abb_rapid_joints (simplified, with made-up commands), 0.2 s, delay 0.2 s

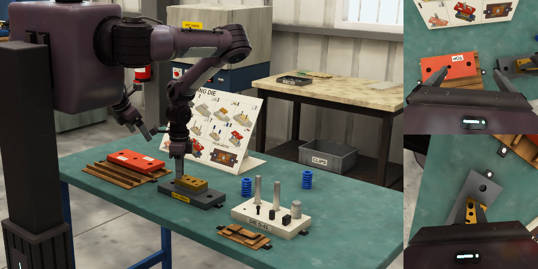R joints 88 18 -127 100 -53 -8 -132, 389 -76 77, 0 0 -100, 85 53 0, 20. L joints 12 48 -37 127 -61 -60 -78, 412 136 169, 49 -13 -86, -25 -97 0, 110. Torso joints 905. Base. Camera -762 -1142 724, 73 61 -31, 64 -76 0
T_ROB_R: MoveAbsJ [88.1,18.0,-127.1,100.1,-53.1,-8.3,-131.8], v10, fine, tool0;
T_ROB_R: g_MoveTo 19.7;
T_ROB_L: MoveAbsJ [11.9,47.5,-37.3,127.3,-61.4,-60.1,-77.8], v10, fine, tool0;
T_ROB_L: g_MoveTo 109.9;
Set_torso [904.8];
Set_base [0.0,0.0,0.0];

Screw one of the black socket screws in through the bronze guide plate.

T_ROB_R: MoveAbsJ [90.3,16.3,-130.0,100.3,-50.6,-6.7,-147.2], v60, fine, tool0;
